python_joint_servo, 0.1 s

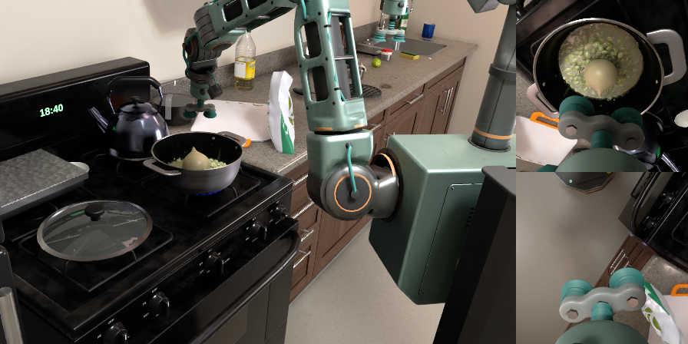R joints 154 -8 32 60 -66 -98 98, 457 24 442, 0 0 -100, 0 100 0, 40. L joints 162 6 -36 109 -18 -39 -21, 487 462 247, 27 1 -96, -1 100 1, 40. Torso joints 688. Camera -635 544 675, 87 -18 -46, -17 -98 6
right.servo_j([2.681, -0.139, 0.557, 1.050, -1.151, -1.714, 1.705])
right.gripper.move(0.040)
left.servo_j([2.834, 0.099, -0.621, 1.899, -0.313, -0.675, -0.373])
left.gripper.move(0.040)
torso.move(0.688)

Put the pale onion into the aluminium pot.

right.servo_j([2.680, -0.139, 0.556, 1.048, -1.151, -1.713, 1.704])
left.servo_j([2.837, 0.098, -0.621, 1.899, -0.314, -0.684, -0.373])
